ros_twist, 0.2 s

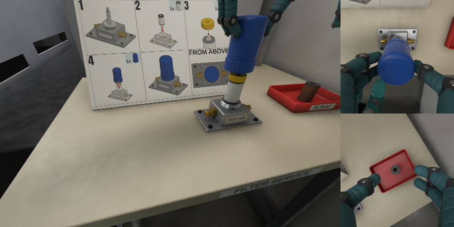R 553 -394 202, 38 -11 -92, -28 -96 1, 52, tips 0 -35 145, 12 34 147, -12 34 146. L 489 -137 196, 0 0 -100, 17 -99 0, 43, tips 0 30 145, 12 -30 146, -12 -30 146. Base. Head 0 35. Camera 196 0 220, 82 0 -58, 0 -100 0

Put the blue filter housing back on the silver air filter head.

right_twist: {linear: {x: 0.000, y: 0.000, z: 0.000}, angular: {x: 0.00, y: 0.00, z: 0.00}}
right_gripper: {position: 0.052}
right_thumb: {thumb_x: 0.000, thumb_y: 0.000, thumb_z: 0.000}
right_index: {index_x: 0.000, index_y: 0.000, index_z: 0.000}
right_middle: {middle_x: 0.000, middle_y: 0.000, middle_z: 0.000}
left_twist: {linear: {x: 0.001, y: -0.001, z: -0.007}, angular: {x: 0.00, y: 0.00, z: 0.00}}
left_gripper: {position: 0.028}
left_thumb: {thumb_x: 0.000, thumb_y: 0.000, thumb_z: 0.000}
left_index: {index_x: 0.000, index_y: 0.000, index_z: 0.000}
left_middle: {middle_x: 0.000, middle_y: 0.000, middle_z: 0.000}
cmd_vel: {linear: {x: 0.000, y: 0.000}, angular: {z: 0.00}}
head: {pan: 0.00, tilt: 0.00}
